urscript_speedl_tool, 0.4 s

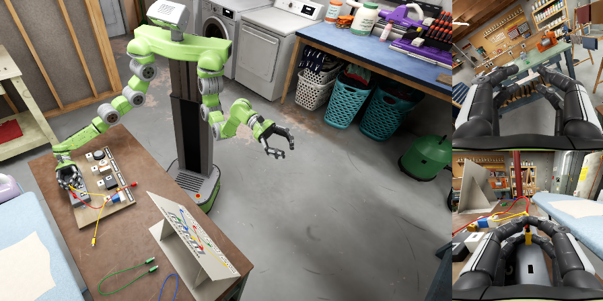R -690 992 706, 53 3 -85, -85 0 -53, 0, tips 19 -3 147, 18 6 146, -18 11 146, -18 -10 146. L 252 618 626, 63 10 -77, -71 47 -52, 29, tips 18 23 147, 18 -23 146, -18 -23 146, -18 23 146. Base. Camera 1078, 4 71 70, 100 -6 0

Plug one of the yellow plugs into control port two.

speedl(in_tool([0.018, 0.002, 0.000, 0.00, 0.00, 0.00]), a=5) # right
rq_move(255) # right
set_thumb([0.000, 0.000, 0.000]) # right
set_index([0.000, 0.000, 0.000]) # right
set_middle([0.000, 0.000, 0.000]) # right
set_ring([0.000, 0.000, 0.000]) # right
speedl(in_tool([0.000, 0.002, 0.001, 0.00, 0.00, 0.00]), a=5) # left
rq_move(195) # left
set_thumb([0.000, 0.000, 0.000]) # left
set_index([0.000, 0.000, 0.000]) # left
set_middle([0.000, 0.000, 0.000]) # left
set_ring([0.000, 0.000, 0.000]) # left
set_base([0.000, 0.000, 0.000])
